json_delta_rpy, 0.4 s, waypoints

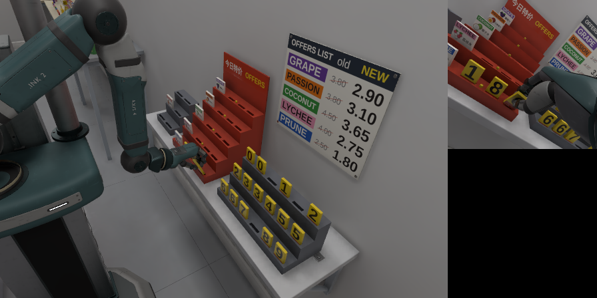R 13 501 72, -10 49 -86, 5 87 49, 4, tips 15 35 124, 24 54 125, 7 55 125. Base. Camera 685 175 688, -68 43 -60, 52 85 2

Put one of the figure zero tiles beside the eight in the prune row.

{"arm": {"position": {"x": 3.2, "y": 7.1, "z": -1.9}, "rotation": {"roll": -10.4, "pitch": -0.1, "yaw": -1.1}, "grip": 0.00, "thumb": {"thumb_x": 2.2, "thumb_y": 11.0, "thumb_z": -3.8}, "index": {"index_x": -1.4, "index_y": -4.7, "index_z": -2.3}, "middle": {"middle_x": -0.4, "middle_y": -3.8, "middle_z": -1.6}}}
